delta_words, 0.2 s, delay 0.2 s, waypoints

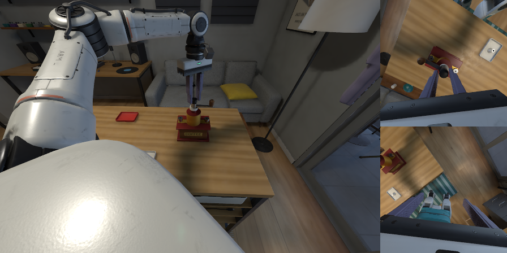R 247 72 92, 0 100 0, 68 0 -73, 128. L 18 284 501, 0 100 0, -82 0 -58, 35. Base. Head 47 42. Camera 507, 0 67 74, 100 0 0

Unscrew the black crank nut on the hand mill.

R right 1 L down 1 cw 55 B500500500 E498499
